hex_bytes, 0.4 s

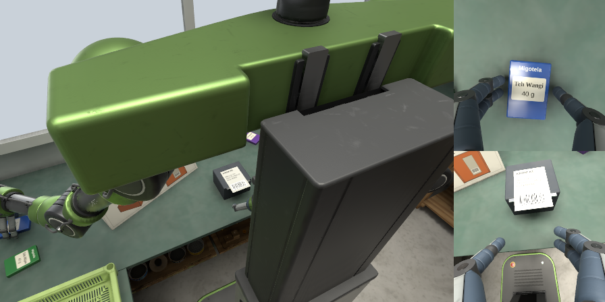R 75 800 587, -29 77 57, 91 3 42, 79, tips 0 -49 145, 12 47 147, -12 48 146. L -768 866 536, -24 97 -10, -39 0 92, 78, tips 0 47 145, 12 -47 147, -12 -50 146. Base. Camera 1685, 0 68 73, 100 0 0

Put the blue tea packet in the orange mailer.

8008008008008008005F48008008008008008008008008008037F97F98008008009DE8007BB7F680083C7F58007EB7FB800800800
